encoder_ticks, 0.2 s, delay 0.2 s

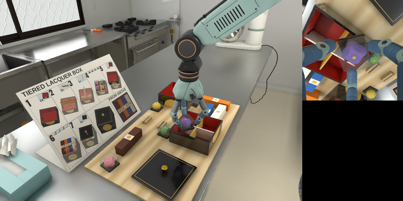R joints 2 11 107 0 51 2, 429 -19 133, 0 -1 -100, 100 -8 0, 53, tips 0 -36 146, 28 16 146, -31 17 146. Torso joints 193. Base. Camera 317 577 553, 32 -80 -50, -94 -35 -4
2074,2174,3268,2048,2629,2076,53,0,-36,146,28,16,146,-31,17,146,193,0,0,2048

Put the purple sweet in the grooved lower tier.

2087,2124,3343,2051,2605,2403,38,0,-30,145,23,12,145,-24,11,144,193,0,0,2048
